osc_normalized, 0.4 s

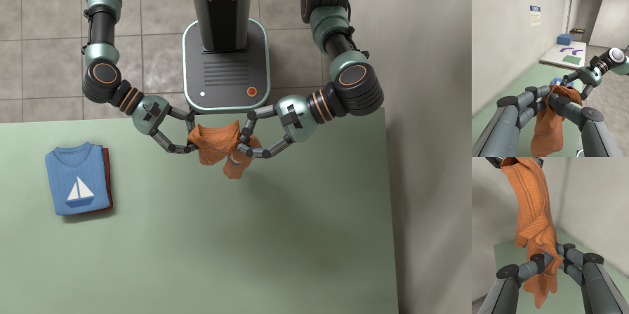R 478 -75 375, 55 78 -29, 83 -54 15, 0, tips 0 -3 141, 12 8 144, -12 8 144. L 493 35 482, 31 -86 -40, -94 -33 -2, 0, tips 0 4 142, 12 -8 145, -12 -9 145. Base. Camera 568 10 1215, -6 1 -100, 5 100 1

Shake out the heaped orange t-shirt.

[-0.045, -0.050, 0.136, -0.155, -0.031, 0.161, 1.00, 0.000, 0.000, 0.000, 0.000, 0.000, 0.000, 0.000, 0.000, 0.000, -0.078, 0.077, 0.003, 0.129, -0.117, -0.104, 1.00, 0.000, 0.000, 0.000, 0.000, 0.000, 0.000, 0.000, 0.000, 0.000, 0.000, 0.000, 0.000]
